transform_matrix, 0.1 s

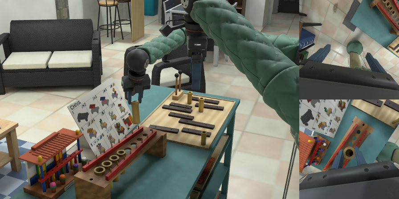R 811 -154 344, 10 -28 -95, -94 -34 0, 34. L 590 320 635, 0 0 -100, 0 -100 0, 110. Base. Camera 644 1303 1003, 6 -91 -41, -100 -7 0
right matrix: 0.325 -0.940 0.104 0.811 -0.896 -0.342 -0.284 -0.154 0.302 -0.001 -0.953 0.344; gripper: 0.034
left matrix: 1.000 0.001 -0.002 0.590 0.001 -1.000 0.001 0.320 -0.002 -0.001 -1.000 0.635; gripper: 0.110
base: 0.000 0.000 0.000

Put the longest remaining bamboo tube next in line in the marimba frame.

right matrix: 0.368 -0.917 0.152 0.825 -0.848 -0.399 -0.349 -0.133 0.381 -0.001 -0.925 0.345; gripper: 0.000
left matrix: 1.000 0.000 -0.003 0.589 0.000 -1.000 0.002 0.319 -0.003 -0.002 -1.000 0.635
